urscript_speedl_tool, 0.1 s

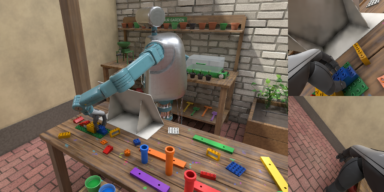R 90 437 1892, 0 100 0, -94 0 34, 96, tips 15 -12 123, 21 106 124, 4 106 125. L -275 607 956, 1 100 0, -54 0 -84, 27, tips 15 -25 124, 24 -66 125, 6 -66 125. Base. Camera 654, -1 40 92, 100 2 0

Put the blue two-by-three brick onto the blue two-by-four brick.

speedl(in_tool([0.000, 0.000, 0.000, 0.00, 0.00, 0.00]), a=5) # right
rq_move(0) # right
set_thumb([0.000, 0.000, 0.000]) # right
set_index([0.000, 0.000, 0.000]) # right
set_middle([0.000, 0.000, 0.000]) # right
speedl(in_tool([0.000, 0.000, 0.000, 0.00, 0.00, 0.00]), a=5) # left
rq_move(176) # left
set_thumb([0.000, 0.014, 0.003]) # left
set_index([-0.001, -0.018, 0.002]) # left
set_middle([0.008, -0.020, 0.003]) # left
set_base([0.000, 0.000, 0.00])
